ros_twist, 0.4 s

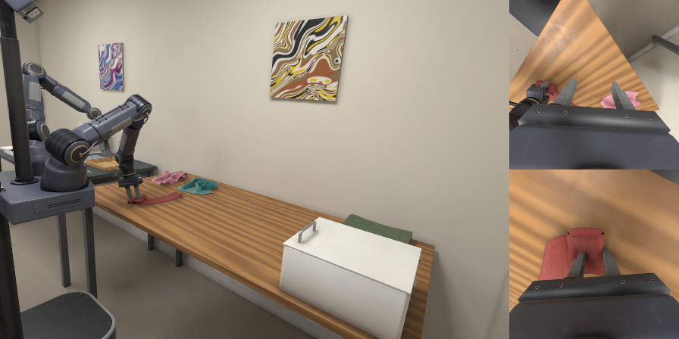R 409 -45 20, 12 -21 -97, -49 84 -24, 33. L 421 263 212, 18 -18 -97, 70 71 0, 66. Base. Camera -351 -1351 550, 79 57 -23, 60 -80 8

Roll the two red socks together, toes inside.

right_twist: {linear: {x: 0.002, y: -0.004, z: -0.001}, angular: {x: -0.02, y: -0.03, z: 0.00}}
right_gripper: {position: 0.025}
left_twist: {linear: {x: 0.000, y: 0.000, z: 0.000}, angular: {x: 0.00, y: 0.00, z: 0.00}}
left_gripper: {position: 0.066}
cmd_vel: {linear: {x: 0.000, y: 0.000}, angular: {z: 0.000}}
